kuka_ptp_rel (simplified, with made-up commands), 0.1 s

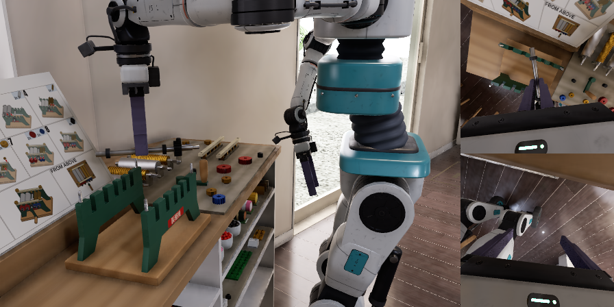R joints 54 57 -123 103 -111 40 -129, 165 -278 616, -30 14 -94, 4 -99 -16, 128. L joints 85 71 -87 100 88 -88 57, 442 399 937, 0 -1 -100, 47 -88 1, 11. Torso joints 389. Base. Camera 31 1124 1175, 28 -91 -30, -96 -29 -2

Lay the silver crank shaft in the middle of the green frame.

L: PTP_REL {A1 -0.37, A2 1.31, A3 0.15, A4 0.86, A5 -0.12, A6 0.69, A7 -4.18}
L: GRIP(0.0)
